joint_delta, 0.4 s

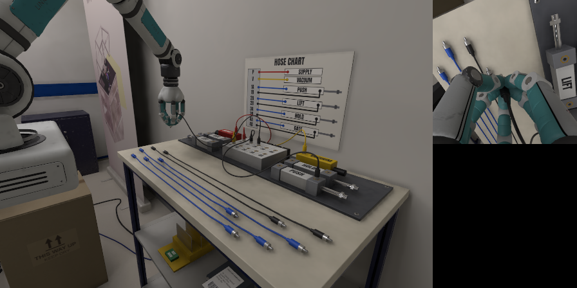R joints -29 34 92 5 53 100, 566 304 123, -1 7 -100, 29 -96 -7, 8, tips 0 -13 143, 10 -4 146, 7 8 144, -8 9 143, -12 -4 146. Torso joints 720. Base. Camera 130 -552 324, 59 75 -30, 79 -62 -1

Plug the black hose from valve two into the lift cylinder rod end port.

R494539360324586307499t500515489i470510474m483478478r516480481l532510473 B500500500
